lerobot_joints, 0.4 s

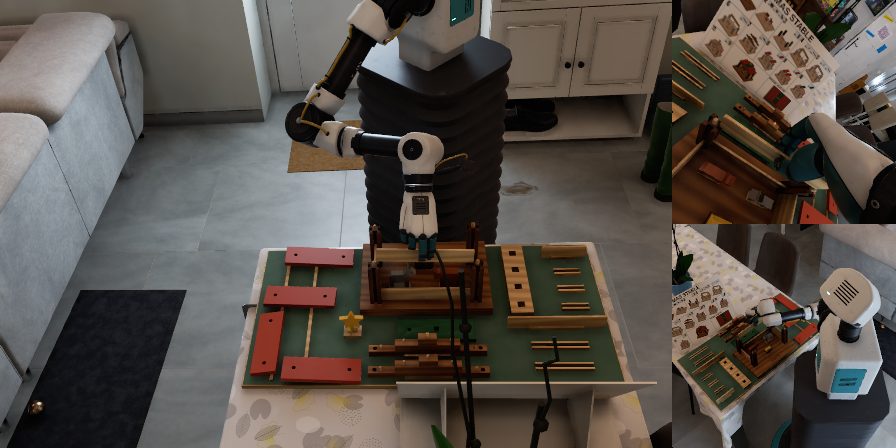R joints -16 46 122 9 -83 65, 360 -443 188, -3 -4 -100, 73 -68 1, 2, tips 15 37 124, 23 54 125, 6 54 125, -10 43 56, -22 42 51. Torso joints 440. Base. Camera 1121 -1241 1254, -60 45 -66, 66 75 -9
{"j1.pos": -16.1, "j2.pos": 45.9, "j3.pos": 121.7, "j4.pos": 8.7, "j5.pos": -82.7, "j6.pos": 64.5, "grip.pos": 2, "thumb_x.pos": 14.6, "thumb_y.pos": 37.3, "thumb_z.pos": 124.2, "index_x.pos": 23.5, "index_y.pos": 54.3, "index_z.pos": 125.1, "middle_x.pos": 6.2, "middle_y.pos": 53.7, "middle_z.pos": 125.4, "ring_x.pos": -9.9, "ring_y.pos": 43.2, "ring_z.pos": 55.7, "little_x.pos": -22.0, "little_y.pos": 42.3, "little_z.pos": 50.8, "t1.pos": 439.8, "forward.pos": 0.0, "left.pos": 0.0, "turn_left.pos": 0.0}

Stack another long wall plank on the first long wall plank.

{"j1.pos": -15.9, "j2.pos": 43.8, "j3.pos": 120.5, "j4.pos": 7.2, "j5.pos": -81.8, "j6.pos": 63.2, "grip.pos": 0, "thumb_x.pos": 14.1, "thumb_y.pos": 47.5, "thumb_z.pos": 121.1, "index_x.pos": 22.8, "index_y.pos": 50.3, "index_z.pos": 123.5, "middle_x.pos": 5.7, "middle_y.pos": 47.3, "middle_z.pos": 122.4, "ring_x.pos": -10.1, "ring_y.pos": 43.4, "ring_z.pos": 55.6, "little_x.pos": -21.3, "little_y.pos": 41.5, "little_z.pos": 51.5, "t1.pos": 439.8, "forward.pos": 0.0, "left.pos": -0.2, "turn_left.pos": 0.0}
